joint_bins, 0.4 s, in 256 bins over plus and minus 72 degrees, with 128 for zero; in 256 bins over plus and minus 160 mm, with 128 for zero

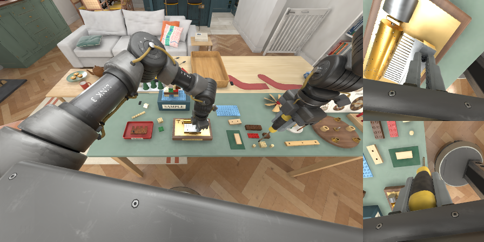R joints 131 42 -125 127 -68 20 -118, 432 -299 296, 0 0 -100, -96 -29 0, 29. L joints 96 -9 -126 83 -54 10 -60, 501 -16 76, 2 0 -100, -89 -45 -2, 10. Torso joints 782. Base. Head 10 54. Camera 122 13 668, 57 10 -81, 17 -98 0

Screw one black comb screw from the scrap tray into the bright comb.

128 128 128 128 128 128 128 0 128 129 129 128 128 128 37 1 127 128 128 128 128 128
